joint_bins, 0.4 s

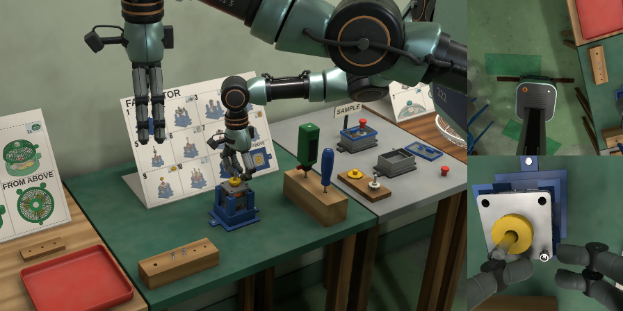R joints 3 42 78 44 -89 59, 383 -504 104, -6 5 -100, 38 -92 -6, 17, tips 0 -18 130, 12 17 131, -12 15 130. L joints 98 -22 11 4 -109 116, 619 -5 545, 2 -2 -100, 5 -100 2, 126, tips 0 75 145, 12 -74 147, -12 -74 147. Torso joints 908. Base. Camera 630 883 964, -14 -86 -49, -99 16 1

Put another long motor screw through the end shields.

128 129 129 129 127 129 39 128 128 127 128 127 128 128 128 128 128 128 128 128 128 128 255 128 128 128 128 128 128 128 128 128 128 128 128 128
